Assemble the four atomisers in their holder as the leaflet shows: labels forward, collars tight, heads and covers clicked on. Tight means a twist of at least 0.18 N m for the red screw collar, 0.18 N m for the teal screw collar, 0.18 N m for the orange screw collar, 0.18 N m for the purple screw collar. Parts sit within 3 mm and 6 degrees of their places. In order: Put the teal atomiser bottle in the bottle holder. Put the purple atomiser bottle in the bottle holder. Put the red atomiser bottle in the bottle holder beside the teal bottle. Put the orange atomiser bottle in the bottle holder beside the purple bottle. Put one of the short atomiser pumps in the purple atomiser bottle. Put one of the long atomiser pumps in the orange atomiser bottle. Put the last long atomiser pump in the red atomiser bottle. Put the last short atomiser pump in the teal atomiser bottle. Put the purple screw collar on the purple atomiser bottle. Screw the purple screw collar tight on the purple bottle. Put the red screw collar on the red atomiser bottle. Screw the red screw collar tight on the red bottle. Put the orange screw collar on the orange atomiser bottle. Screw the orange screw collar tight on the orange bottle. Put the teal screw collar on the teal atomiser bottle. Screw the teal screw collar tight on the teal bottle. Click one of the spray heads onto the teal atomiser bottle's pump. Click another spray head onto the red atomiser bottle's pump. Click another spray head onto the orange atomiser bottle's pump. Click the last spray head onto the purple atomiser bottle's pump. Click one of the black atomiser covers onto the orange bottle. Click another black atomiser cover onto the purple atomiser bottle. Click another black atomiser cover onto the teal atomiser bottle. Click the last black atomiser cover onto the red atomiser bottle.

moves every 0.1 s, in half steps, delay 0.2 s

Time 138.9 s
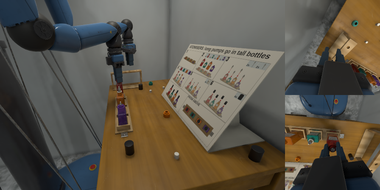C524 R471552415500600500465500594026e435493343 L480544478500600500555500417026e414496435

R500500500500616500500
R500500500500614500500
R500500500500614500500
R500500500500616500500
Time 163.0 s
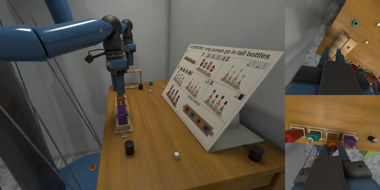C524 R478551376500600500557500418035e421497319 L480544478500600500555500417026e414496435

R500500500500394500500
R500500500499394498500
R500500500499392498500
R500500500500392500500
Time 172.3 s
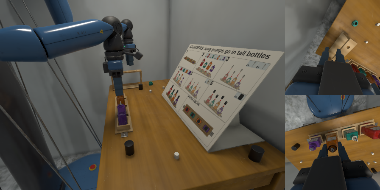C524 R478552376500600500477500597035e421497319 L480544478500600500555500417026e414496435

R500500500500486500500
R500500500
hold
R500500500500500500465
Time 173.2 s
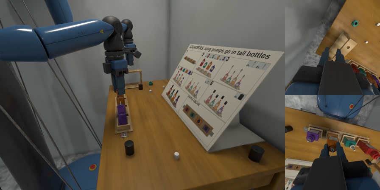C524 R478552376499600500443500582026e421497320 L480544478500600500555500417026e414496435

R499500498500568500500
R499500498500592500500
R500500500500606500500
R500500500500614500500
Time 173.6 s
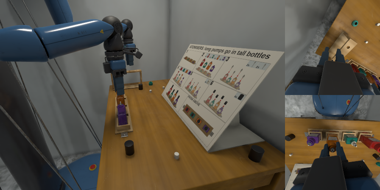C524 R478552376499600500468500595026e421497319 L480544478500600500555500417026e414496435

R500500500500616500500
R500500500498614501500
R500500500498614501500
R500500500500614500500
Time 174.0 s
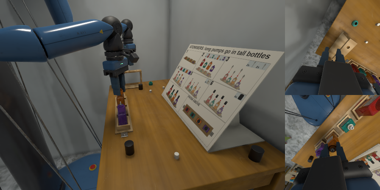C524 R478552376500600501550499587026e421497319 L480544478500600500555500417026e414496435

R497500500500614500500
R497500500500616500500
R500500500500616500500
R500500500501616502500
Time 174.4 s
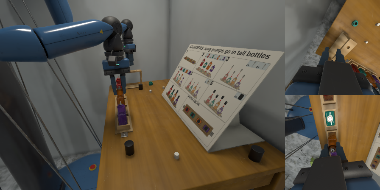C524 R478552376500600500598500517026e421497319 L480544478500600500555500417026e414496435

R500500500501614502500
R500500500501614502500
R500500500500616500500
R500500500500614500500
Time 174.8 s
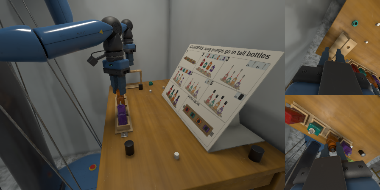C524 R478552376500600500576500435026e421497319 L480544478500600500555500417026e414496435

R500500500500614500500
R500500500500616500500
R500500500500616500500
R500500500502614499500
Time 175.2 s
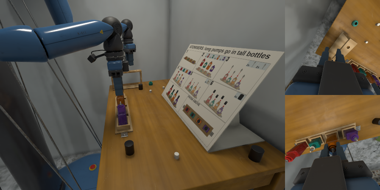C524 R478552376500600500498500400026e421497319 L480544478500600500555500417026e414496435

R500500500502614499500
R500500500500614500500
R500500500500616500500
R500500500500616500500
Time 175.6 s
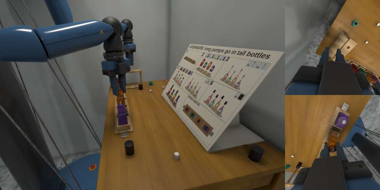C524 R478552376500600500421500438026e421497319 L480544478500600500555500417026e414496435

R500500500500612500500
R500500500499600498500
R500498500499580498500
R500498500500546500500
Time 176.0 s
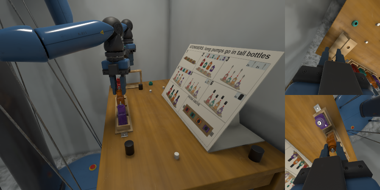C524 R478552376499600500401499511026e421497320 L480544478500600500555500417026e414496435

R500500500500516500500
hold
hold
R500498500500500500510
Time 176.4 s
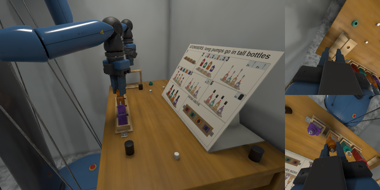C524 R478552376499600500417500556026e421497320 L480544478500600500555500417026e414496435

R500498500500500500509
hold
hold
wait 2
R499500498502494499500
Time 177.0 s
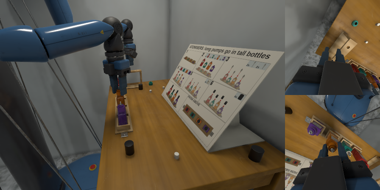C524 R478552376499600500418500557035e422497320 L480544478500600500555500417026e414496435

R499500498502466499500
R500500500500436500500
R500500500500412500500
R500500500500398500500
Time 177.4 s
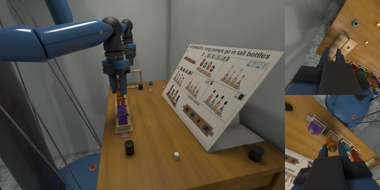C524 R478552376500600500412500547035e421497319 L480544478500600500555500417026e414496435

R500500500499392498500
R500500500499390498500
R500500500500390500500
R500500500500390500500
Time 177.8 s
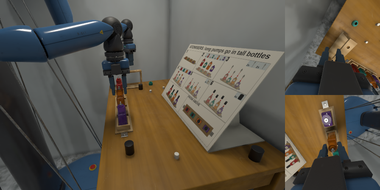C524 R478552376500600500403500475035e421497319 L480544478500600500555500417026e414496435

R500498500500390500500
R499498498498394501500
R499500498498406501500
R500500500500422500500
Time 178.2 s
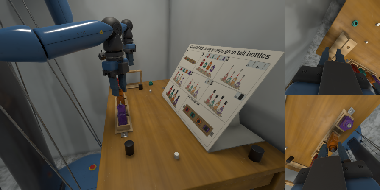C524 R478552376500600500455500411035e421497319 L480544478500600500555500417026e414496435

R501500502500454500500
R500500500
hold
hold
